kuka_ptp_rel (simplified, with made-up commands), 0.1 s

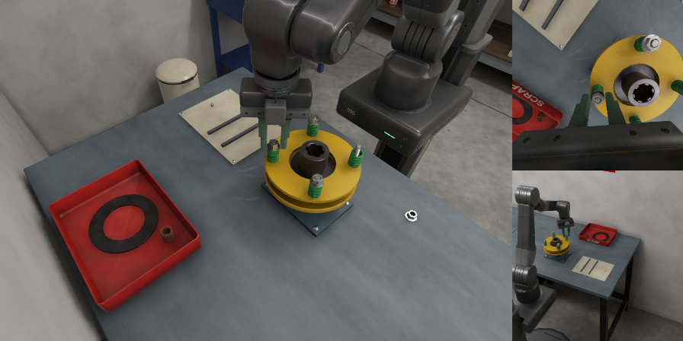R joints -8 32 85 0 63 141, 548 1 168, 0 0 -100, -72 69 1, 25. Torso joints 493. Base. Camera 843 299 581, -41 -49 -77, -76 65 -1

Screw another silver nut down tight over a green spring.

PTP_REL {A1 0.02, A2 -0.04, A3 0.22, A4 -0.06, A5 -0.14, A6 -12.52}
